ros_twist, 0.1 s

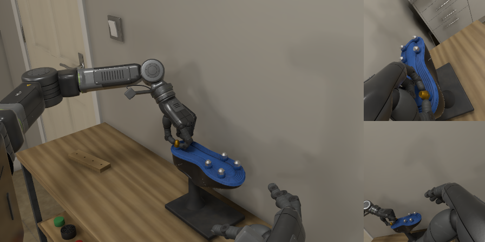R 463 -98 356, -21 95 -22, 93 27 25, 96, tips 15 -12 123, 21 106 124, 4 106 125, -13 107 122, -28 104 102. L 465 420 203, -1 0 -100, -52 86 0, 10, tips 18 -29 106, 18 -64 108, 6 -44 65, -10 -42 57, -22 -41 52. Base. Camera 246 -622 785, 20 88 -43, 97 -24 -6

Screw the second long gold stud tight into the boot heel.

right_twist: {linear: {x: -0.007, y: 0.003, z: 0.003}, angular: {x: 0.00, y: 0.00, z: 0.00}}
right_gripper: {position: 0.096}
right_thumb: {thumb_x: 0.000, thumb_y: 0.000, thumb_z: 0.000}
right_index: {index_x: 0.000, index_y: 0.000, index_z: 0.000}
right_middle: {middle_x: 0.000, middle_y: 0.000, middle_z: 0.000}
right_ring: {ring_x: 0.000, ring_y: 0.000, ring_z: 0.000}
right_little: {little_x: 0.000, little_y: 0.000, little_z: 0.000}
left_twist: {linear: {x: 0.001, y: 0.006, z: -0.002}, angular: {x: -0.05, y: -0.05, z: 1.64}}
left_gripper: {position: 0.011}
left_thumb: {thumb_x: 0.000, thumb_y: 0.000, thumb_z: 0.000}
left_index: {index_x: 0.000, index_y: 0.000, index_z: 0.000}
left_middle: {middle_x: 0.000, middle_y: 0.010, middle_z: 0.041}
left_ring: {ring_x: 0.001, ring_y: 0.022, ring_z: 0.032}
left_little: {little_x: -0.003, little_y: 0.000, little_z: 0.021}
cmd_vel: {linear: {x: 0.000, y: 0.000}, angular: {z: 0.00}}
